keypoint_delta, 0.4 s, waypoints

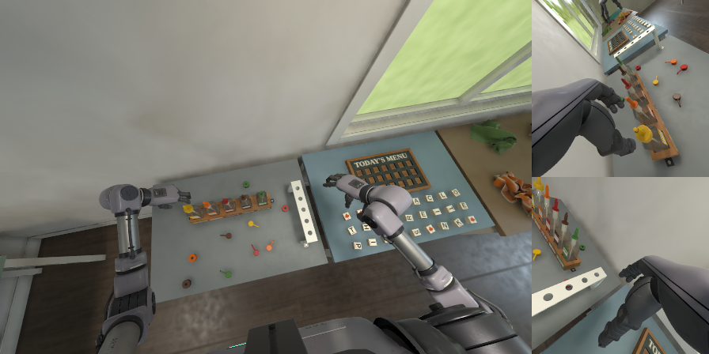R 285 698 197, 0 100 0, -60 0 80, 96, tips 15 -12 123, 26 105 124, 5 106 125, -16 106 122, -40 102 103. L -365 744 169, -1 100 1, -93 -1 -37, 59, tips 15 -10 124, 24 -84 125, 5 -83 125, -11 -40 65, -27 -38 59. Base. Camera 1789, 0 93 36, 100 0 0

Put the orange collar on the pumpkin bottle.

R500500500t500500500i500500500r500500500 L500500500505500502496500498t500499500i500501500m500500500r500500500l500500500 B500496500
